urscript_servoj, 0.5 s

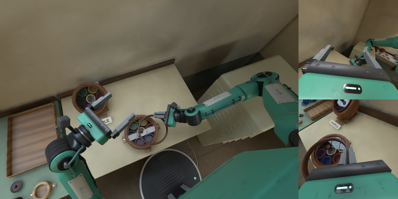R joints 47 48 -95 127 -5 -43 -115, 450 -55 136, 58 59 -56, 71 -70 1, 6. L joints 15 19 1 133 -92 72 -21, 468 109 443, 29 -96 -7, -95 -29 13, 110. Torso joints 787. Camera 279 116 871, 34 -23 -91, -50 -86 3
servoj([0.8263, 0.8419, -1.6528, 2.2120, -0.0928, -0.7447, -2.0073]) # right
rq_move(240) # right
servoj([0.2651, 0.3372, 0.0125, 2.3167, -1.6057, 1.2626, -0.3661]) # left
rq_move(0) # left
set_torso([0.787])

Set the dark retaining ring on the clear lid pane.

servoj([0.8504, 0.7137, -1.6530, 2.1281, -0.0772, -0.8058, -2.0302]) # right
rq_move(254) # right
